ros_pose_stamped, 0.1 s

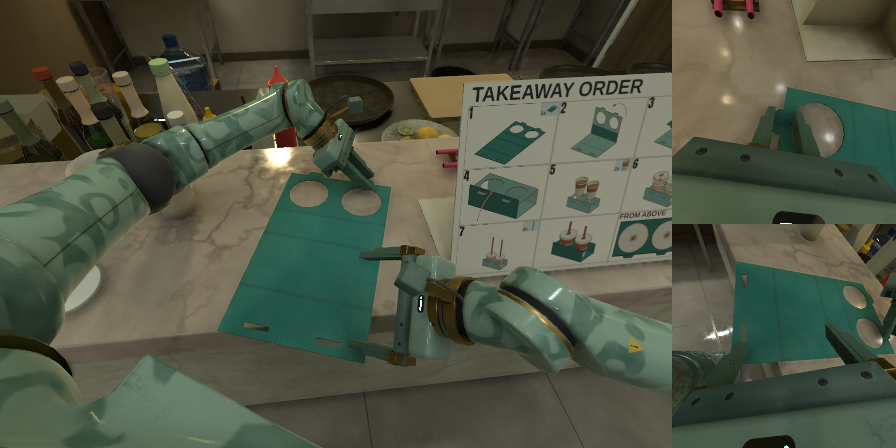R 317 80 56, 11 78 -62, 87 22 44, 110. L 598 178 17, 14 -68 -72, -98 -19 -1, 25. Base. Head 24 49. Camera 109 32 457, 60 26 -76, 40 -91 0
right_pose: {position: {x: 0.3167, y: 0.0801, z: 0.0564}, orientation: {x: -0.478, y: -0.762, z: -0.399, w: 0.178}}
right_gripper: {position: 0.1100}
left_pose: {position: {x: 0.5979, y: 0.1782, z: 0.0173}, orientation: {x: 0.714, y: -0.591, z: 0.293, w: 0.237}}
left_gripper: {position: 0.0253}
base: {forward: 0.0000, left: 0.0000, turn_left: 0.000}
head: {pan: 0.416, tilt: 0.857}

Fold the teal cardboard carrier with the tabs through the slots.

right_pose: {position: {x: 0.3151, y: 0.0802, z: 0.0490}, orientation: {x: -0.475, y: -0.764, z: -0.398, w: 0.180}}
left_pose: {position: {x: 0.5984, y: 0.1783, z: 0.0168}, orientation: {x: 0.714, y: -0.591, z: 0.293, w: 0.237}}
left_gripper: {position: 0.0403}
